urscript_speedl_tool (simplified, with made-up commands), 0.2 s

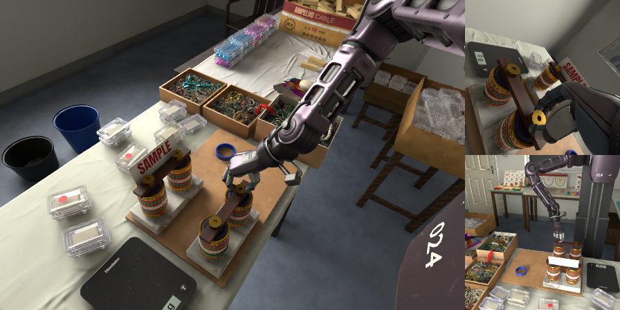R 57 518 373, 0 100 -1, -100 0 7, 20, tips 14 21 104, 21 52 105, 6 54 106, -8 35 48, -18 35 43. Base. Camera 693, 6 73 68, 100 -8 0

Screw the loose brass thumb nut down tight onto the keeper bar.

speedl(in_tool([-0.003, -0.006, 0.001, 0.02, -0.02, 1.78]), a=5)
rq_move(240)
set_thumb([0.000, 0.000, 0.000])
set_index([0.000, 0.000, 0.000])
set_middle([0.000, 0.000, 0.000])
set_ring([0.000, 0.000, 0.000])
set_little([0.000, 0.000, 0.000])
set_base([0.000, 0.000, 0.00])
